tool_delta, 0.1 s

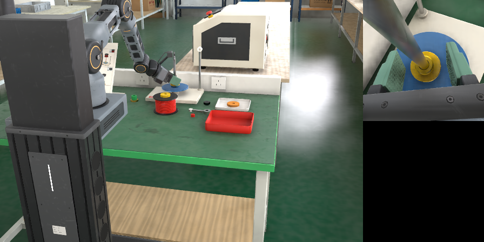R -43 562 1875, 80 53 28, 33 1 -94, 60. Base. Camera 651, -1 38 92, 100 2 0

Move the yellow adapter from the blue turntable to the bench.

R500499502500500500474 B500500500
